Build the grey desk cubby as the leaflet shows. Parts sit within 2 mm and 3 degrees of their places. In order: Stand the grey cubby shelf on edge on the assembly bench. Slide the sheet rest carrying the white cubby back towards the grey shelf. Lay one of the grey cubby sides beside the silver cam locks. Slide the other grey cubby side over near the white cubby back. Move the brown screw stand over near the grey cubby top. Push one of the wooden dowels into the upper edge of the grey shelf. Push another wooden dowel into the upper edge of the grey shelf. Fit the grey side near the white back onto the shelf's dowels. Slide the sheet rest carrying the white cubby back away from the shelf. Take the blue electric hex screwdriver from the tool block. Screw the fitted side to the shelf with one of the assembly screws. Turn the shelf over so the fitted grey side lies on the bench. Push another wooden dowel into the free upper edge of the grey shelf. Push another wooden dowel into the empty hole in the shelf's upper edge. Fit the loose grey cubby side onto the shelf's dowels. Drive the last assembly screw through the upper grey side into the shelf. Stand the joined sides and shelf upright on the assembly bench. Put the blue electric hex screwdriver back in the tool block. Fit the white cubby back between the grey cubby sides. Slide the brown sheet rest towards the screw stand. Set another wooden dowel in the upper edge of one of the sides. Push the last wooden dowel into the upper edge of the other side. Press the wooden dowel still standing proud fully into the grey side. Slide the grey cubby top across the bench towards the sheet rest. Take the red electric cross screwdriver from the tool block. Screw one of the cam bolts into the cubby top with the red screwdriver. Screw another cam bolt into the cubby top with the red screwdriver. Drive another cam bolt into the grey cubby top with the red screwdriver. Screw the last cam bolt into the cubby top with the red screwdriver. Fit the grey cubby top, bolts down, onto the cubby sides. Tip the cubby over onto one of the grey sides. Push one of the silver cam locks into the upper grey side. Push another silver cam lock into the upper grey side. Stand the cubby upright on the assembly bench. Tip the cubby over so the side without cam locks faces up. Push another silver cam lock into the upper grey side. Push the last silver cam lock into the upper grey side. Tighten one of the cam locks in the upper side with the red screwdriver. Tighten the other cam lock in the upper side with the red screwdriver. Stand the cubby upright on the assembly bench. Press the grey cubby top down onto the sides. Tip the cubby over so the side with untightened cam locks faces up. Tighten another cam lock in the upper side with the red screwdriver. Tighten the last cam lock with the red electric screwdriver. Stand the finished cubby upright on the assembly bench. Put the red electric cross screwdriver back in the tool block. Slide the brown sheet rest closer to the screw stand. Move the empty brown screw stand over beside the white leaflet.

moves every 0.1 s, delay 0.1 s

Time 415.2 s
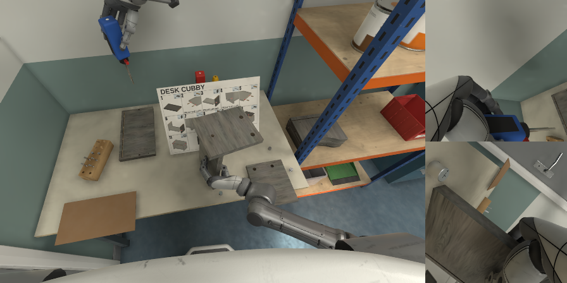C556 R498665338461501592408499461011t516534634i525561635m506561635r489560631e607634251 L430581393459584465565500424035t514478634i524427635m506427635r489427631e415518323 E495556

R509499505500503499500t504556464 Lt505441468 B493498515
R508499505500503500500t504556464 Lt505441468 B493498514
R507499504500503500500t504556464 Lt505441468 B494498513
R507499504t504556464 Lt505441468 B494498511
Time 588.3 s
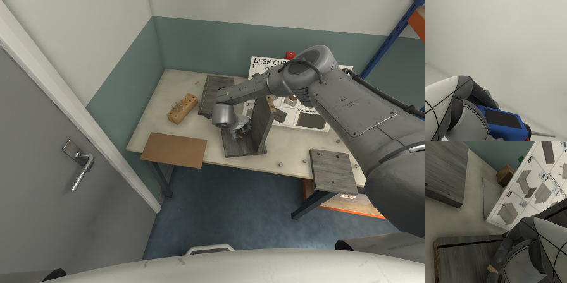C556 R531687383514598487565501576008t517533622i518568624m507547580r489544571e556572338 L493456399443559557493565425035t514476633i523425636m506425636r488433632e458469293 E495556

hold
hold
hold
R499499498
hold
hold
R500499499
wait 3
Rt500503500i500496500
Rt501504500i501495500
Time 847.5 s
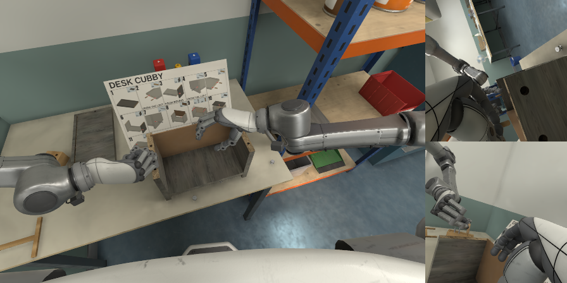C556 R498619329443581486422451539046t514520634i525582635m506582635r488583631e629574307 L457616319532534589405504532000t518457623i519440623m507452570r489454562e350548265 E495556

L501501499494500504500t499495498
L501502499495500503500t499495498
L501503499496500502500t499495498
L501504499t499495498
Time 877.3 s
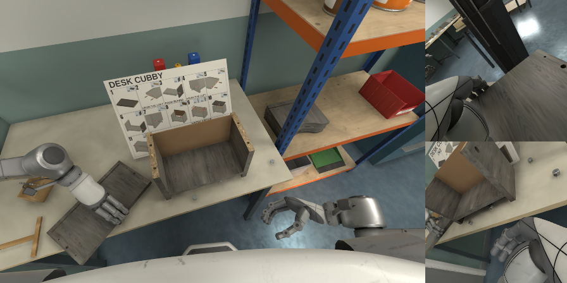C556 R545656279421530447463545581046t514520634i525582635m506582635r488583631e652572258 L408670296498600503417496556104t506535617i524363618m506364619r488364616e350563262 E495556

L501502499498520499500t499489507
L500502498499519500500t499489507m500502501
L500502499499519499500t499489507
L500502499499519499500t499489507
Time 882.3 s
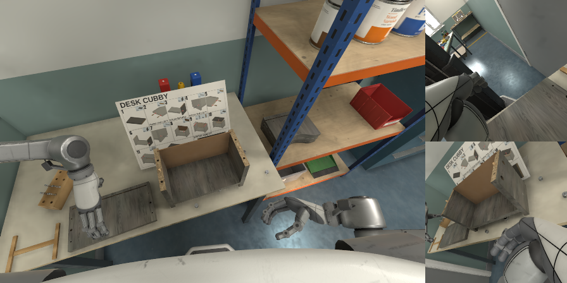C556 R545656279421530447463545581046t514520634i525582635m506582635r488583631e653572257 L406669295500600502469498595104t506539615i525358611m506357612r488356608e356564275 E495556

Lt500499501i500502503m500501501
Lt501492507i500509511m500505506r501503503
Lt502482513i500519518m500513513r501511511
Lt502476515i500525518m500522518r500519517
Lt502480511i500518511m500524516r500520516
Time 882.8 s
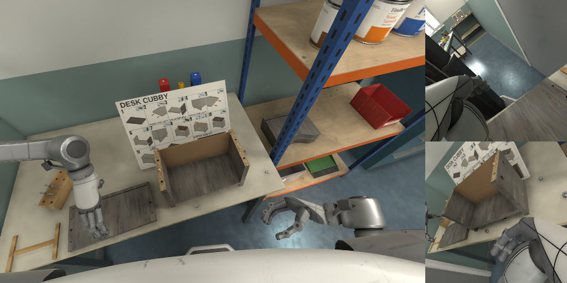C556 R545656279421530447463545581046t514520634i525582635m506582635r488583631e653572257 L406669295500600503469498595104t506532621i525365622m506362618r489360612e356564275 E495556

Lt502487507i500513507m500518511r500520513
Lr500512507
Lr500507504
Lr500503501
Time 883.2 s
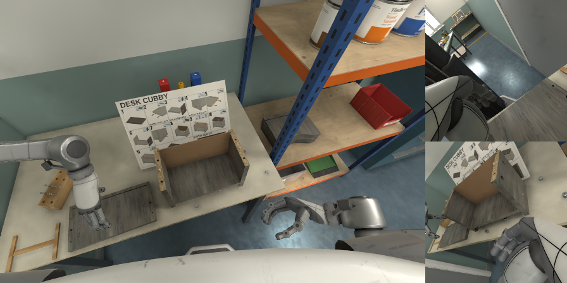C556 R545656279421530447463545581046t514520634i525582635m506582635r488583631e653572257 L406669295500600503469498595104t509511633i525386634m506387635r489384630e356564275 E495556

B500500493
B500500478
B500500459
B500500446
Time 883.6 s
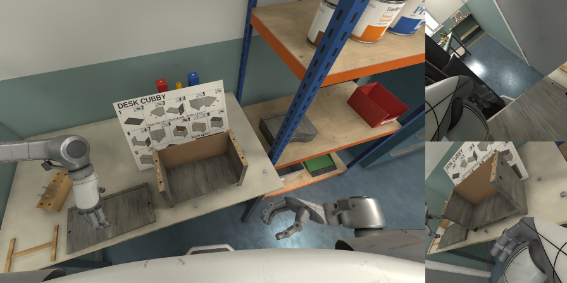C556 R545656279421530447463545581046t514520634i525582635m506582635r488583631e653572257 L406669295500600503469498595104t509510633i525388635m506387636r489387631e356564275 E495556

B500500439
B500500441
L500499499 B500500451
B500500468
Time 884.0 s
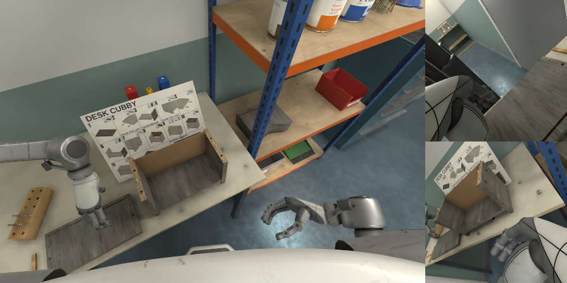C556 R545656279421530447463545581046t514520634i525582635m506582635r488583631e652572257 L406668295500600502469498595104t509510633i525388635m506388636r489387631e356564275 E495556

hold
hold
hold
hold
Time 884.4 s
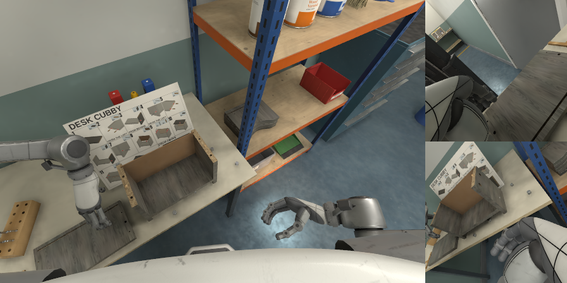C556 R545656279420530447463545581046t514520634i525582635m506582635r488583631e652572257 L406668295500600502469498595104t509510633i525388635m506388636r489387631e356564275 E495556

hold
L498493504499506500500t500497501i500502501
L495487509499512499500t501494501i500507501m500504500r500504500
L493483514498516499500t501491501i500510501m500507500r500507500
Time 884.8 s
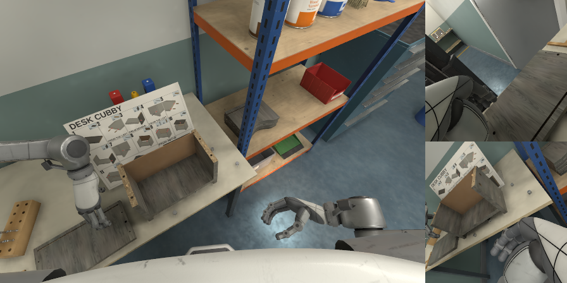C556 R545656279421530447463545581046t514520634i525582635m506582635r488583631e653572257 L406668295500600502472498596104t509510633i525388635m506388636r489387631e356563276 E495556

L492481516498518499500t502490500i500511500m500510500r500510500
L491480518498519499500t502491500i500510500m500511500r500511500
L491479517498520500500t501491500i500510500m500511500r500511500
L491480516498520500500t501491500i500503500m500511500r500511500
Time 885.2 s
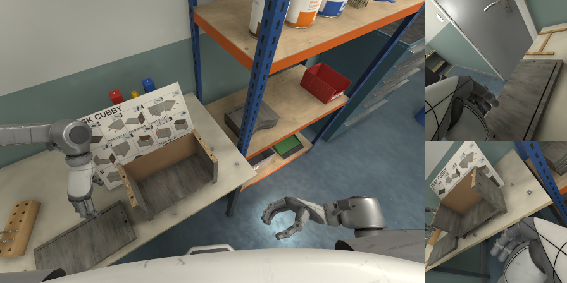C556 R545656279421530447463545581046t514520634i525582635m506582635r488583631e653572257 L402660302503600499497501600082t511498634i525401636m506398636r489398631e358559281 E495556

L492479516498520500500t501497500i500503500m500505500r500505500
L491480517498519500500t500498500i500503500m500504500r500504500
L492479517498519499500t500499500i500501500m500501500
L492480517497520499500t500491500i500504500m500503500
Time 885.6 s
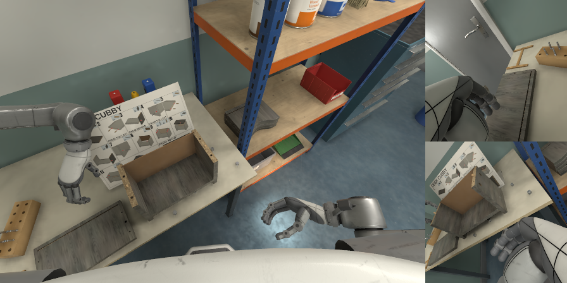C556 R545656279421530447463545581046t514520634i525582635m506582635r488583631e653572257 L399652309503600495525504597068t512491634i525407636m506407636r489407631e361555286 E495556

L492480516498520500500t500499500i500501500m501501500
L491480516498520500500t500497500i500502500m500502500
L491479517498520499500t500503500i500500499m500500499
L491479517498519499500
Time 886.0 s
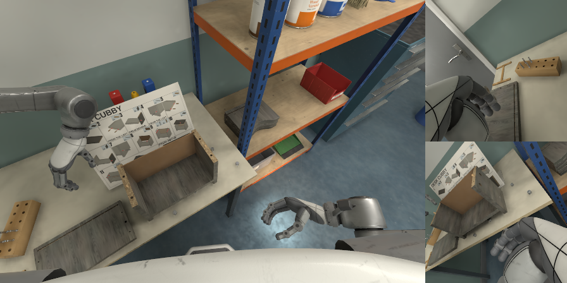C556 R545656279421530447463545581046t514520634i525582635m506582635r488583631e653572257 L395644316502600491551506586062t512487634i525410636m507409636r489409631e363550290 E495556

L492480516498519500500i500499500m500499500
L492480516498520500500e507483508
L492479517498520499500
L491478517498519499500
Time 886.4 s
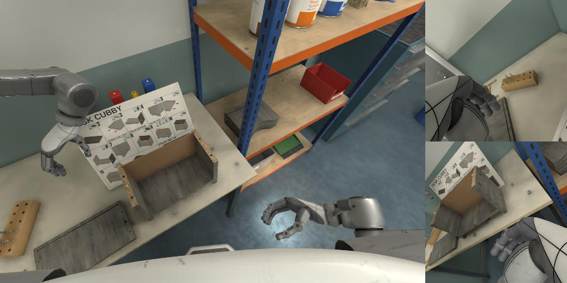C556 R545655279421530447463545581046t514520634i525582635m506582635r488583631e653572257 L392635323501599487573508567064t512489634i525409636m506409635r489409631e365543292 E495556

L491479516498519499500
L491480516498520499500
L492480518498520500500
L493479521497519500500
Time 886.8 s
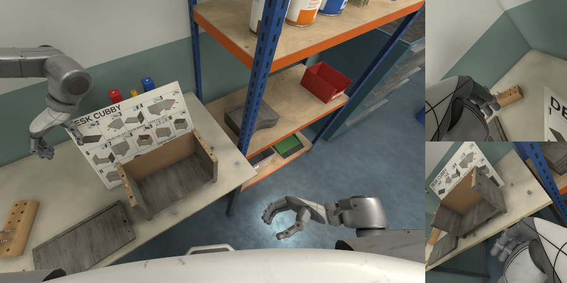C556 R545654279421530447463545581046t514520634i525582635m506582635r488583631e653571257 L388625330499599484590508544064t512489634i525409636m506409635r489409631e366535292 E495556

L493479524496519499500
L494478528495519499500
L495478530494519499500
L495478533494519499500
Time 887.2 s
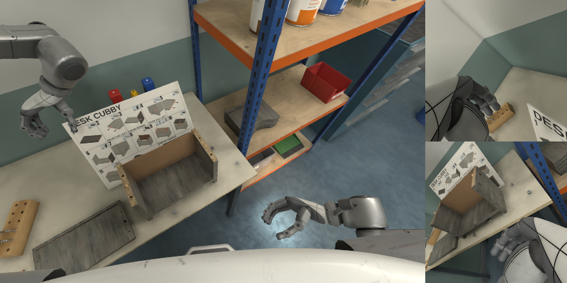C556 R545654279421530447463545581046t514520634i525582635m506582635r488583631e653571257 L385617340495598478598509517064t512489634i525409636m506409635r489409631e368530294 E495556

L496478535493518499500
L497480536493518500500
L500483537493519500500
L505491537494519500500
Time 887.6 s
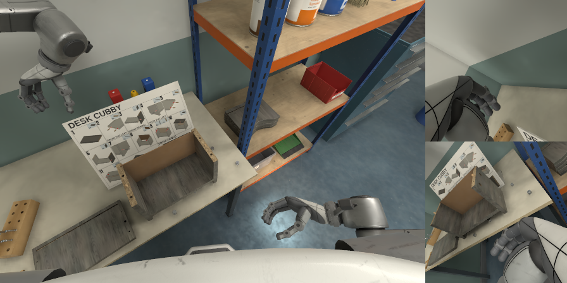C556 R545654279421530447463545581046t514520634i525582635m506582635r488583631e653571256 L383608354490595470599507490064t512489634i525409636m506409635r489409631e373526299 E495556

L511499537494519500500
L517510537494519501500
L523518539495519501500
L527524539496519501500
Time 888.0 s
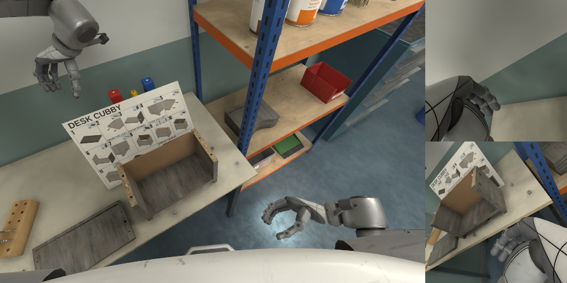C556 R545654279421530447463545581046t514520634i525582635m506582635r488583631e653571256 L386607370481591464593505463064t512489634i525409636m506409635r489409631e382527308 E495556

L529526539496520502500
L528527537496519502500
L527526535496518501500
L524524530497516500500
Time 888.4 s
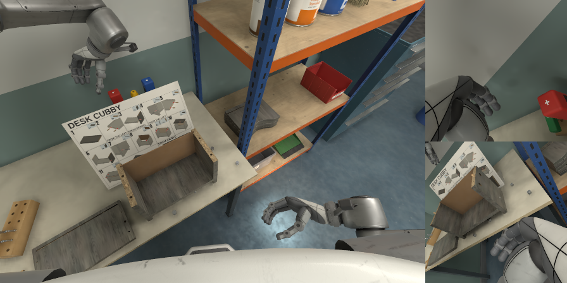C556 R545654278421530447463545581046t514520634i525582635m506582635r488583631e653571256 L396616386469588464580503440064t512489634i525409636m506409635r489409631e395535318 E495556

L520519525498514500500
L515515518499511500500
L510511513499508500500
L505506506
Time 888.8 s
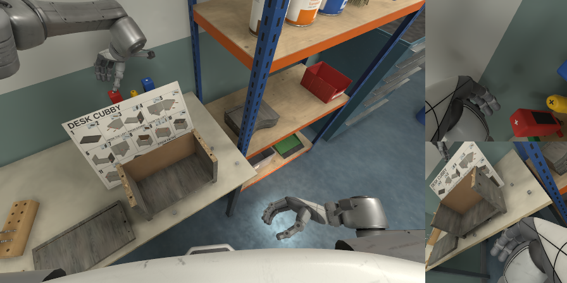C556 R545654278421530447463545581046t514520634i525582635m506582635r488583631e653571256 L404624398461586466566500425064t512489634i525409636m506409635r489409631e406542324 E495556

L501502501
hold
L499500498501500500500
hold
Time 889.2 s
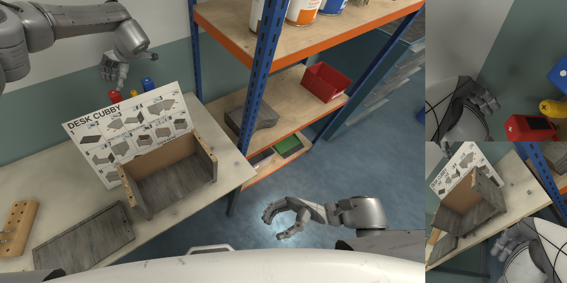C556 R545654278421530447463545581046t514520634i525582635m506582635r488583631e653571256 L406626400460586467564500423064t512489634i525409636m506409635r489409631e408544325 E495556

hold
L493509500501503499500t500499500i500501500m500502500r500502500
L488519500501506498500i500500499m500501500r500503500
L487524499501506499500t500493500i500503500m500502500
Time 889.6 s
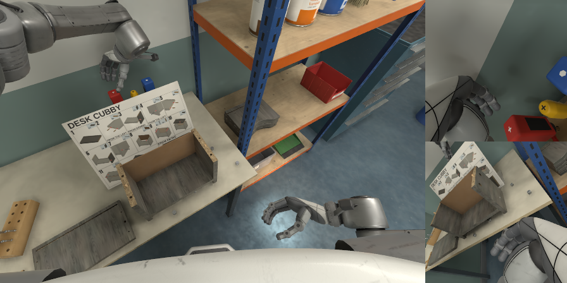C556 R545654278420529447462545581046t514520634i525582635m506582635r488583631e652571256 L405627400460586468562500422063t512489634i525409636m506409635r489409631e407544325 E495556

L492522499t500500499i500501500
L497521499t500499500
L499521499i500501500m500502500
L500521499m500501500
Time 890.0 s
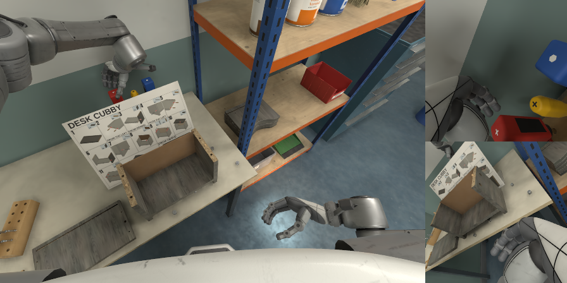C556 R545654278421530447463545581046t514520634i525582635m506582635r488583631e653571256 L402637401459586471558500419059t513486634i525411635m506411635r489411631e407550324 E495556

L500521499
L499521498i500501500
L499521498
L499520498
